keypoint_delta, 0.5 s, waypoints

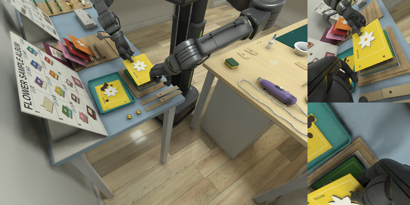R -103 490 664, 67 30 -68, -9 94 32, 0, tips 12 36 104, 20 43 106, 4 45 105, -9 36 47, -18 35 42. L 29 465 490, 0 100 0, 84 0 -55, 17, tips 14 -19 91, 14 -60 92, 5 -37 62, -9 -33 56, -18 -33 50. Base. Camera 1368, 1 77 64, 100 -1 0

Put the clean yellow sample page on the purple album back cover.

R500508500501497499499506502t508534478i494481489m499485490r501499500l500500500 L503506504500499499501499500t499501500i500499500m500500500r500500500l500500500 B501500500
